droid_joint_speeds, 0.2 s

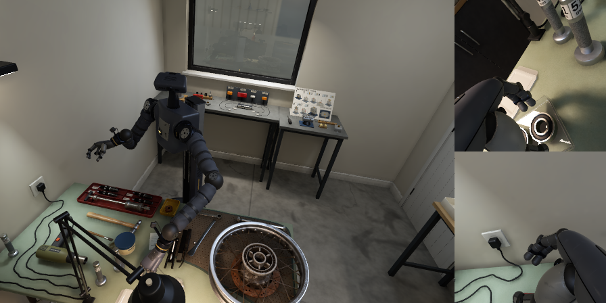R joints 26 17 -43 133 -22 -103 115, 518 -100 255, 71 41 -57, 50 -87 0, 47, tips 15 16 124, 24 77 125, 6 78 125, -10 40 66, -21 39 60. L joints 37 74 -56 69 85 -31 -1, 528 600 45, 0 -1 -100, -99 -14 0, 56, tips 15 -11 125, 24 -82 125, 6 -82 125, -10 -41 66, -22 -40 60. Torso joints 693. Base. Camera 786 1260 1157, -59 -60 -54, -75 65 11

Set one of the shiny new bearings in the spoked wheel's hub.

[0.00, 0.00, 0.00, 0.00, 0.00, 0.00, 0.00, 0.51, 0.000, 0.000, 0.000, 0.000, 0.000, 0.000, 0.000, 0.000, 0.000, 0.000, 0.000, 0.000, 0.000, 0.000, 0.000, -0.07, -0.12, 0.00, -0.15, 0.04, 0.10, -0.11, 0.42, 0.000, 0.000, 0.000, 0.000, 0.000, 0.000, 0.000, 0.000, 0.000, 0.000, 0.000, 0.000, 0.000, 0.000, 0.000, 0.000, 0.000, 0.000, 0.00]
